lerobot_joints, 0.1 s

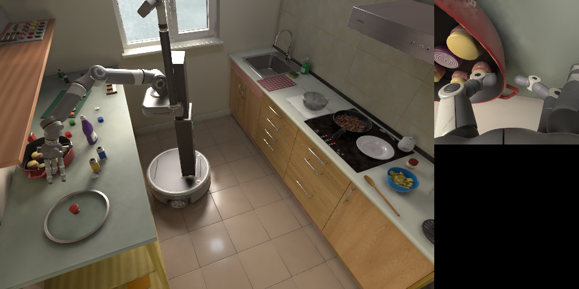R joints -30 64 49 59 -80 66 -65, 590 626 61, 32 23 -92, -59 81 0, 30, tips 0 -28 158, 30 124 157, 0 25 160, -30 121 160. Torso joints 801. Base. Camera -294 1589 1122, -3 -73 -68, -100 4 0
{"j1.pos": -29.7, "j2.pos": 64.4, "j3.pos": 49.4, "j4.pos": 59.0, "j5.pos": -79.8, "j6.pos": 65.8, "j7.pos": -64.7, "grip.pos": 20, "thumb_x.pos": 0.0, "thumb_y.pos": -28.0, "thumb_z.pos": 157.9, "index_x.pos": 30.3, "index_y.pos": 124.4, "index_z.pos": 157.1, "middle_x.pos": 0.0, "middle_y.pos": 25.0, "middle_z.pos": 159.9, "ring_x.pos": -30.3, "ring_y.pos": 121.1, "ring_z.pos": 160.2, "t1.pos": 801.0, "forward.pos": 0.0, "left.pos": 0.0, "turn_left.pos": 0.0}

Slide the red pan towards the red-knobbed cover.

{"j1.pos": -29.7, "j2.pos": 64.3, "j3.pos": 49.4, "j4.pos": 58.9, "j5.pos": -79.8, "j6.pos": 65.8, "j7.pos": -64.6, "grip.pos": 20, "thumb_x.pos": 0.0, "thumb_y.pos": -27.6, "thumb_z.pos": 157.3, "index_x.pos": 30.3, "index_y.pos": 124.9, "index_z.pos": 156.6, "middle_x.pos": 0.0, "middle_y.pos": 25.4, "middle_z.pos": 160.1, "ring_x.pos": -30.3, "ring_y.pos": 125.5, "ring_z.pos": 155.9, "t1.pos": 801.0, "forward.pos": 0.0, "left.pos": 0.0, "turn_left.pos": 0.0}
